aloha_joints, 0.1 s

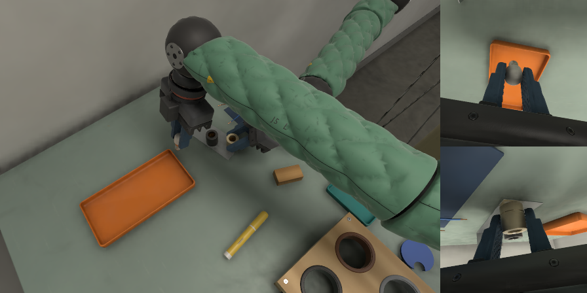R joints 21 7 -50 90 -16 -74 60, 761 79 23, 68 -8 -73, 11 99 0, 30. L joints 47 23 -60 82 34 -89 77, 876 111 104, 24 13 -96, -50 87 0, 21. Torso joints 945. Camera 813 428 586, -3 -51 -86, -100 9 -1
[0.818, 0.408, -1.039, 1.436, 0.595, -1.548, 1.337, 0.19, 0.360, 0.126, -0.879, 1.572, -0.288, -1.292, 1.043, 0.27, 0.945]

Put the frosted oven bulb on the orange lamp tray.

[0.836, 0.421, -1.083, 1.401, 0.452, -1.456, 1.359, 0.14, 0.361, 0.126, -0.879, 1.571, -0.288, -1.293, 1.042, 0.00, 0.945]
